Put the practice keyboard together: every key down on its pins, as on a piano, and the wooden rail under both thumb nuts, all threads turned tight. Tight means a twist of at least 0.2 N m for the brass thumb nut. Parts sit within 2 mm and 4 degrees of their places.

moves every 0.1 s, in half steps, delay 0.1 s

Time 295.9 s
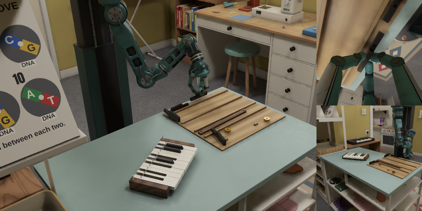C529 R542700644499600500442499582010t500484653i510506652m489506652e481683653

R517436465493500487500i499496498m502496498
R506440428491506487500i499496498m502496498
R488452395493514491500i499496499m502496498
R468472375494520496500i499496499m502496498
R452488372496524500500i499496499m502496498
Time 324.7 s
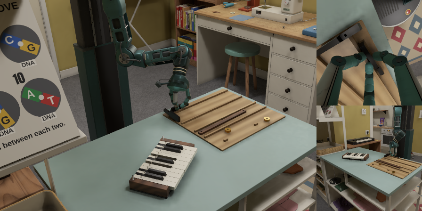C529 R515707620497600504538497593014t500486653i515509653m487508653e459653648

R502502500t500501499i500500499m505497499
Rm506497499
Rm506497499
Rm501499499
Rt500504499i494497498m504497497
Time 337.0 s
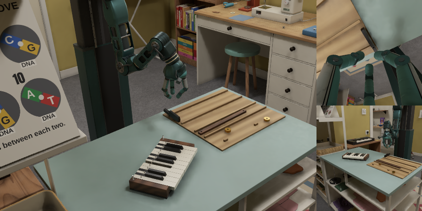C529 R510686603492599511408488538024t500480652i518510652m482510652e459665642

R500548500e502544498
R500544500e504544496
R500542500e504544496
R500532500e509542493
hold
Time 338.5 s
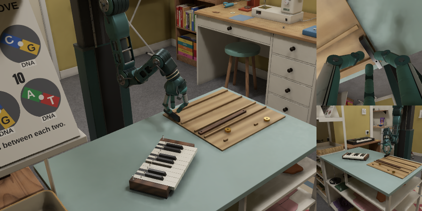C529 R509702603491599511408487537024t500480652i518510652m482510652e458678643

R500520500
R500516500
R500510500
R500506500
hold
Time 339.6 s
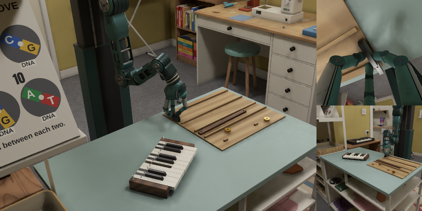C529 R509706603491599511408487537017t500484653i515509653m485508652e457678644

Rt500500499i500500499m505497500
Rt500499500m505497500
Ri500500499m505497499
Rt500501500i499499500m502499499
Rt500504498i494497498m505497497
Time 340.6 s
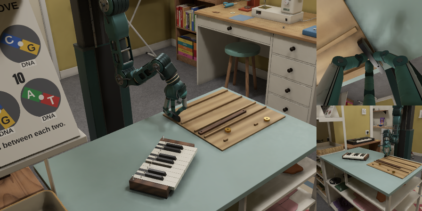C529 R509706603491599511408487537009t500488651i516509653m492505652e457678644

R500492500
R500484500
R500476500
R500470500
R500464498
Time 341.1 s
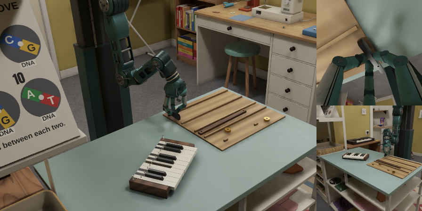C529 R509702603491599511408487537009t500488651i516509653m492505652e458678642

R499452488500498500500
R496442472498496500500
R493448437496490498500
R487464403496486496500
R481484382498482496500
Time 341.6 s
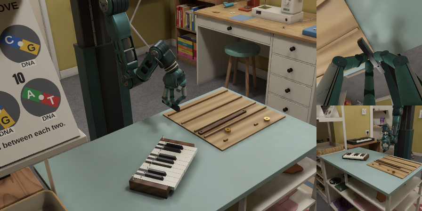C529 R508689594492599509406489533009t500488651i516509653m492505652e466675630

R476496374498480496500
R472502373496480498500
R474500374494480498500
R476500374494480496500
R478502372494480496500
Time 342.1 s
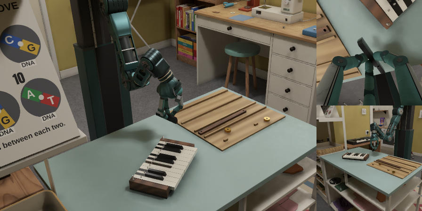C529 R502687562494600505402493517009t500488651i516509653m492505652e467666609

R478502372492480495500
R478502374492480497500
R477500378492482497500
R479500382494482498500
R482504394494484498500
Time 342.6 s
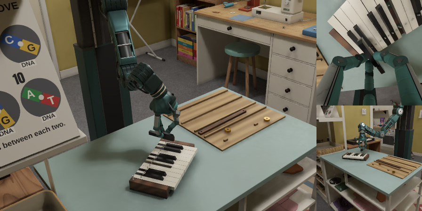C529 R496687530496600500400496500009t500488651i516509653m492505652e466650588

R487508409494486498500
R491522435494490498500
R493536459496494500500
R497542482
R500536494498498500500
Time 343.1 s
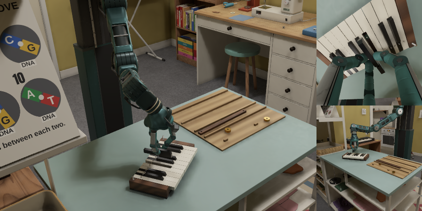C529 R493692512498600498401498490009t500488651i516509653m492505652e465635576

R502524500
hold
hold
hold
R500504500498504500500
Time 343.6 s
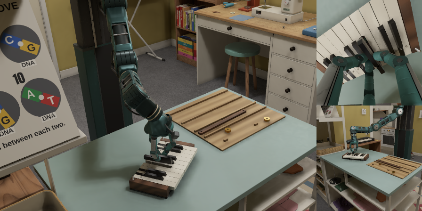C529 R493696512498600497401498490009t500488651i516509653m492505652e465635576

R498506502496506500500
R498508502496506500500
R498508502496506500500
R500510500
R500510500
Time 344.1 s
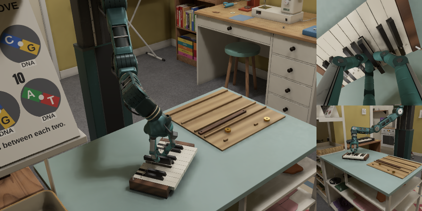C529 R492697512498600494400498495009t500488651i516509653m492505652e464640579

R500510500
R500510500
R500512500
R500510500
R500508500
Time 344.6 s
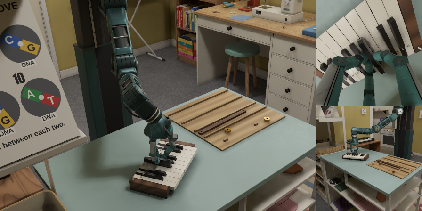C529 R492700512498600494400498494009t500488651i516509653m492505652e464640579

hold
hold
hold
Rt500501499m503498498
Rt500497500i497498498m498501499
Rt500493501i501500500m493504501
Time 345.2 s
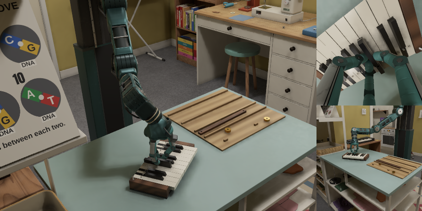C529 R492700512498600494400498494009t500488651i516509653m492505652e464640579

Rt500492501i502501500m491505501
Rt500493501m491505501
Rt500497500m495503500
R502502500
R502498500
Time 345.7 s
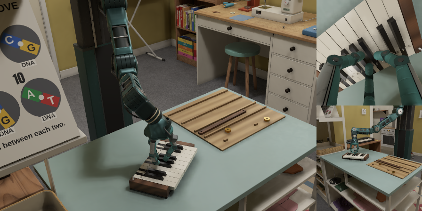C529 R492700512498600494400498494023t500480652i517510653m483510652e464640579

R502490500
R500482500i499499499
R500484502t500503499i494497497m505497498
Rt500500501i500500501m501500500
Rt500502499i497498499m503498499
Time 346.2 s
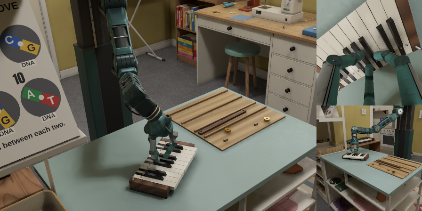C529 R493696512498600494400498494020t500481652i515509651m484509651e464640579

Rt500499500i503502501m498501501
Rt500499500
R502494500t500493501i507504501m494504501
R506478504500500502500t500488501i511506501m490506501
R521474520500498502500t500485500i514508500m486508500
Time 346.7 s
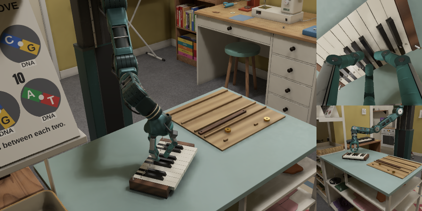C529 R493694512498600494400497494032t500475652i521512652m479512652e464640580

R543486543498496504500t500489500
R565498567498494506500m493504500
R582502585498492506500
R589502593500490506500
R593504597499490508500
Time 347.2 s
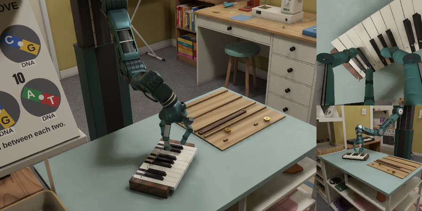C529 R509692529494599492401493489055t500464652i531518652m469518652e473652592

R595504598499490508500
R595504598500488506500
R595504598500488506500
R595502598498490506500
R595502598497490508500
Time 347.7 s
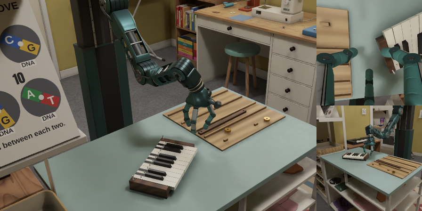C529 R533693554489599489403487479056t500464652i531518652m469518652e485658606

R595502598499490508500
R595504598499490508500
R595504598500490506500
R595502598500490506500
R595502598500490506500
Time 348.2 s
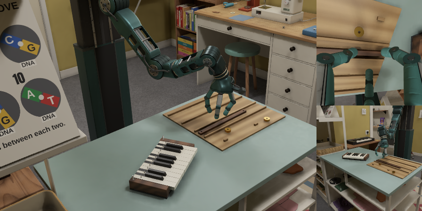C529 R557693579483598487406479471056t500464652i531518652m469518652e499655617

R595502596500490506500
R591502593500490506500
R584504587500490506500
R574512578500492504500
R558524561500494502500
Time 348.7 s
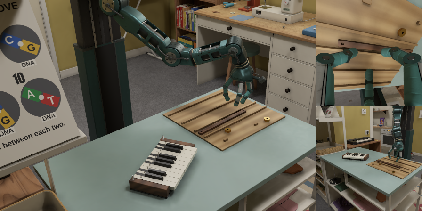C529 R580694602478596484411473464056t500464652i531518652m469518652e515644627

R535540539500496502500
R519548517
R508546505
R502532500
hold
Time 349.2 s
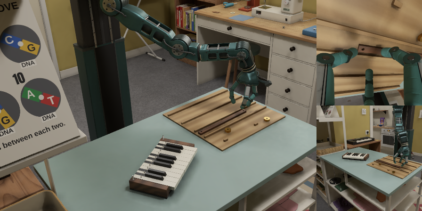C529 R585703608477596484412472462056t500464652i531518652m469518652e520640629

R500506500
hold
hold
R498514500500498498500
R494524502
R494524502
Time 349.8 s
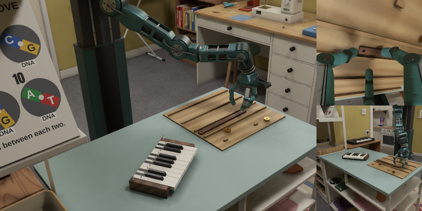C529 R584705608478596484412473462056t500464652i531518652m469518652e518642629

R498514500
R496510496
R493506491
R491504485
R492504477
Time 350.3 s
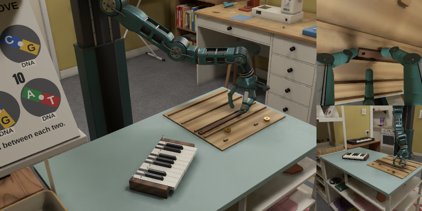C529 R583708607478596484412473461055t500464652i531518652m469518652e517643629

R492504469t500499500
R493502465
R487502467
R476504468
R464504469
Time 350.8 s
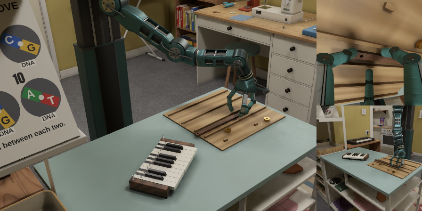C529 R580708599478596484412473461056t500463652i531518652m469518652e515644625

R454504466
R451504464
R451504462
R456504467
R464504473
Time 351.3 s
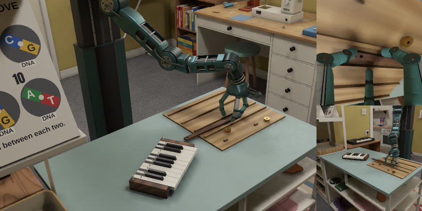C529 R569708590479596484412474461056t500463652i531518652m469518652e506652622

R475504482
R485504489t500501501
R492504495
hold
hold
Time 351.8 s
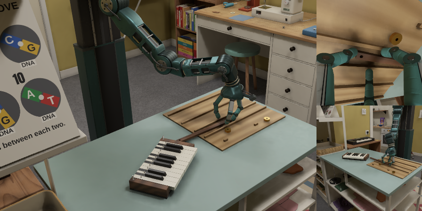C529 R564707587478596484412474461056t500464653i531518652m469518652e504654621

hold
R492504495
R487504489
R485504487t500499499
R485504489
R489504491
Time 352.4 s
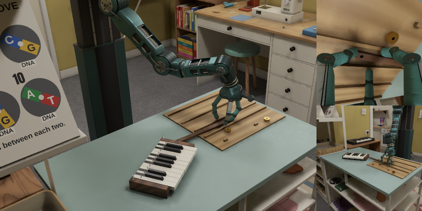C529 R562707585478596484412473461056t500464653i531518652m469518652e502655620

R492504493
hold
hold
R504500500
R506496502t500500501
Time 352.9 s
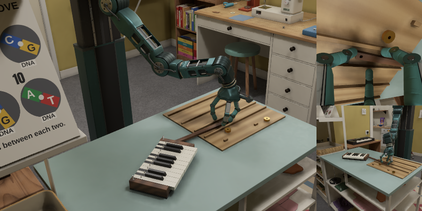C529 R561708584478596484412473461056t500463652i531518652m469518652e501655620

R506486502500498500500
R502478502
R500482502
hold
hold
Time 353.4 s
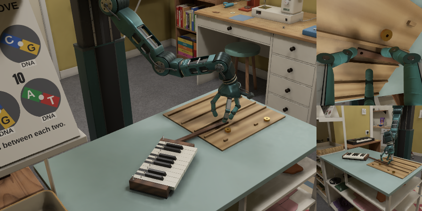C529 R561704585478596484412473461056t500463653i531518652m469518652e502655620

hold
R502486498t500507499i496498500m505497500
R498468498500502500500t500512499i491495500m510494500
R487452491500506496500t500511500i490494500
R467452479503512490500t500503499i497498499m503498499
R439462459507522483500t500504499i494497498m506497498
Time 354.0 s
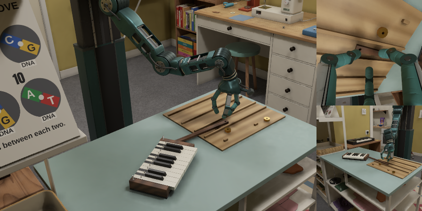C529 R560696583480597484410475463036t500474652i524514652m477513653e500656619

R414478443512530477500t500502500i498499500m502499500
R401494436514536473500t500503500i497498500m504498500
R404504438516536475500t500503499i497498499m504498499
R414514445514532479500t500499500i501501500m499500500
R429524454511526483500t500499501i501500501m498501501
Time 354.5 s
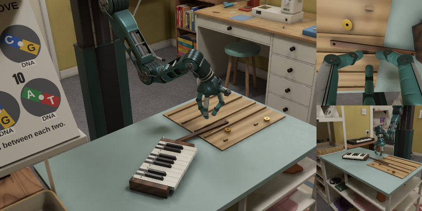C529 R538692570498600498401498488028t500477651i520511651m481511651e481664613

R454538470509516489500
R477548484504508494500
R492546493
R498536498500502500500
R500520500
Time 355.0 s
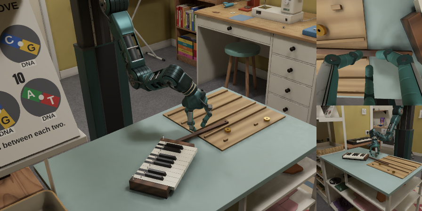C529 R530702564506600503400506498032t500476653i521512652m479512653e474667614

hold
hold
hold
R500518502502498498500
R498532502504498494500
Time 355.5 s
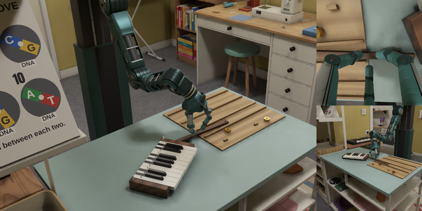C529 R530704565507600504400507498032t500476653i521512652m479512653e474667615

R496534500
R498526500
R500518500
R500514500
R500510500
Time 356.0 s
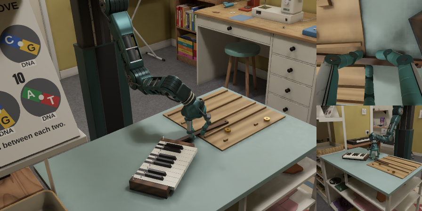C529 R530710565509599506400509498032t500476653i521512652m479512653e473668616

R500508500
hold
Rt500505500i496498500m505497500
hold
Rt500505500i496498500
Rt500506499i496498500m501500499
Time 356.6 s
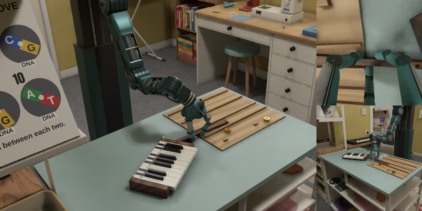C529 R530710565509599505400509498026t500479653i518511653m481511653e473668616

Rt500506499i501500500
Rt500506499
Rt500502499i497498498m505497498
Rt500504498i492495497m510494496
Rt500507496i488493495m514492494
Ri491495496
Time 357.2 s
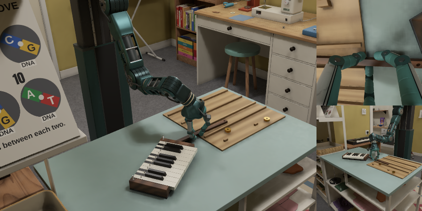C529 R530710565509599505400509498022t500482652i516509652m481511653e473668616

Rm512493495
Ri494496497
Rm512493495
hold
hold
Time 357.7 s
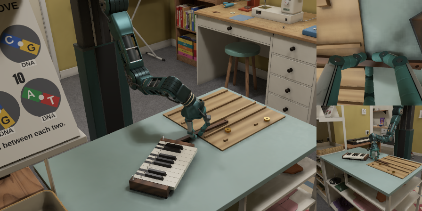C529 R530711565509599506400509498018t500485651i513508651m481511653e473668616

R500500500
R500496500
R500490500
R500486500
R500482500
R502482500
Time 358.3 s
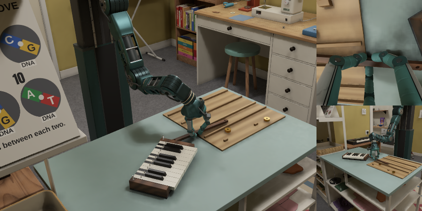C529 R530708565508599506400509498018t500485651i513507651m480511653e473668616

R502488498
R500496500
hold
hold
R500490500
